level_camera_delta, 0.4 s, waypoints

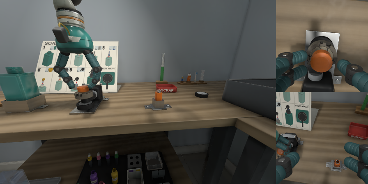R 35 -149 233, -22 65 73, 96 0 29, 62, tips 0 -40 145, 12 39 146, -12 39 146. L -172 61 297, 0 100 1, -99 0 -15, 41, tips 0 30 146, 12 -28 147, -12 -28 147. Base. Head 24 17. Camera 149, 0 29 96, 100 0 0

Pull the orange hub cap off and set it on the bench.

R500500500t500500500i500500500m500500500 L500512500500500500501t500500500i500500500m500500500 B500500500
